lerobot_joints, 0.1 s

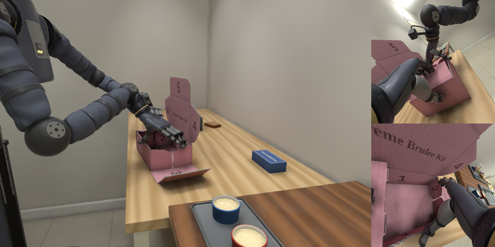R joints 24 18 -50 105 -7 -96 73, 501 -108 68, 3 -1 -100, 89 -45 3, 96, tips 15 -36 106, 21 130 107, 4 131 108, -13 131 104, -30 124 84. L joints 38 44 -68 87 -38 37 81, 477 59 87, 10 -60 -79, -14 78 -61, 74, tips 15 1 124, 21 -86 125, 4 -89 125, -13 -86 121, -28 -91 109. Torso joints 817. Base. Camera 410 -903 357, 21 95 -25, 98 -22 0
{"right_j1.pos": 24.0, "right_j2.pos": 18.1, "right_j3.pos": -49.7, "right_j4.pos": 105.2, "right_j5.pos": -7.3, "right_j6.pos": -96.5, "right_j7.pos": 73.5, "right_grip.pos": 100, "right_thumb_x.pos": 15.2, "right_thumb_y.pos": -36.4, "right_thumb_z.pos": 106.1, "right_index_x.pos": 21.0, "right_index_y.pos": 129.8, "right_index_z.pos": 107.0, "right_middle_x.pos": 4.1, "right_middle_y.pos": 130.6, "right_middle_z.pos": 108.3, "right_ring_x.pos": -12.7, "right_ring_y.pos": 131.0, "right_ring_z.pos": 104.4, "right_little_x.pos": -30.4, "right_little_y.pos": 124.3, "right_little_z.pos": 84.4, "left_j1.pos": 37.9, "left_j2.pos": 44.0, "left_j3.pos": -68.0, "left_j4.pos": 87.0, "left_j5.pos": -37.6, "left_j6.pos": 37.0, "left_j7.pos": 80.7, "left_grip.pos": 77, "left_thumb_x.pos": 14.9, "left_thumb_y.pos": 1.2, "left_thumb_z.pos": 124.4, "left_index_x.pos": 21.4, "left_index_y.pos": -86.3, "left_index_z.pos": 125.4, "left_middle_x.pos": 3.8, "left_middle_y.pos": -88.8, "left_middle_z.pos": 125.4, "left_ring_x.pos": -12.8, "left_ring_y.pos": -86.0, "left_ring_z.pos": 121.4, "left_little_x.pos": -27.7, "left_little_y.pos": -90.6, "left_little_z.pos": 108.6, "t1.pos": 816.7, "forward.pos": 0.0, "left.pos": 0.0, "turn_left.pos": 0.0}

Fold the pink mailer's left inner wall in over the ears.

{"right_j1.pos": 24.0, "right_j2.pos": 17.9, "right_j3.pos": -49.4, "right_j4.pos": 104.0, "right_j5.pos": -6.0, "right_j6.pos": -96.3, "right_j7.pos": 73.1, "right_grip.pos": 100, "right_thumb_x.pos": 15.9, "right_thumb_y.pos": -34.4, "right_thumb_z.pos": 107.1, "right_index_x.pos": 21.2, "right_index_y.pos": 120.5, "right_index_z.pos": 112.0, "right_middle_x.pos": 4.3, "right_middle_y.pos": 130.0, "right_middle_z.pos": 107.8, "right_ring_x.pos": -12.6, "right_ring_y.pos": 131.1, "right_ring_z.pos": 104.3, "right_little_x.pos": -30.3, "right_little_y.pos": 124.5, "right_little_z.pos": 83.4, "left_j1.pos": 41.4, "left_j2.pos": 44.1, "left_j3.pos": -72.5, "left_j4.pos": 87.3, "left_j5.pos": -41.3, "left_j6.pos": 34.5, "left_j7.pos": 85.5, "left_grip.pos": 72, "left_thumb_x.pos": 15.0, "left_thumb_y.pos": 1.2, "left_thumb_z.pos": 124.5, "left_index_x.pos": 21.4, "left_index_y.pos": -81.4, "left_index_z.pos": 125.4, "left_middle_x.pos": 3.8, "left_middle_y.pos": -83.9, "left_middle_z.pos": 125.4, "left_ring_x.pos": -12.8, "left_ring_y.pos": -81.0, "left_ring_z.pos": 121.4, "left_little_x.pos": -27.6, "left_little_y.pos": -84.3, "left_little_z.pos": 109.0, "t1.pos": 816.2, "forward.pos": 0.0, "left.pos": 0.0, "turn_left.pos": 0.0}
